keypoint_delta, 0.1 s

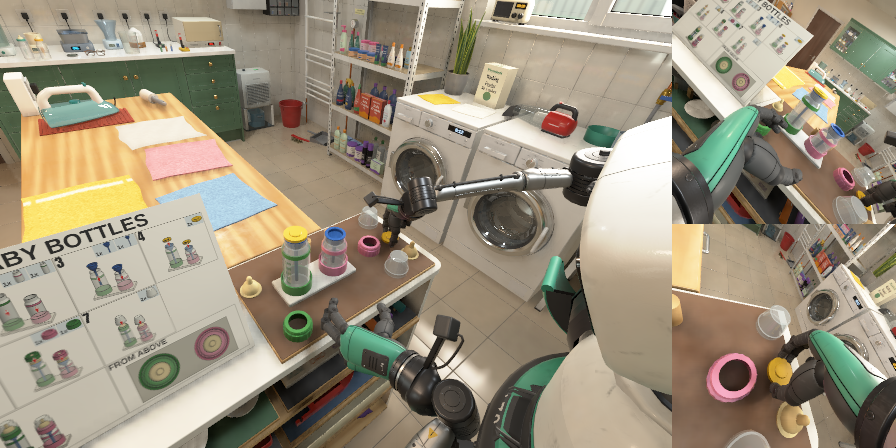R 179 533 649, -1 100 0, -2 0 100, 40, tips 15 20 124, 24 74 125, 6 75 125, -10 40 64, -21 40 58. L 67 462 354, -2 34 94, 100 0 2, 70, tips 15 -4 125, 24 -89 126, 6 -90 126, -10 -40 66, -21 -39 60. Base. Camera 1420, 4 61 79, 100 -6 0

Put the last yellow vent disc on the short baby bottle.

R500499500500500515500500485t501514497i499491498m500491498r500500497l500500498 L500500500504500500495500500t500500500i500500500m500500500r500500500l500500500 B500500500
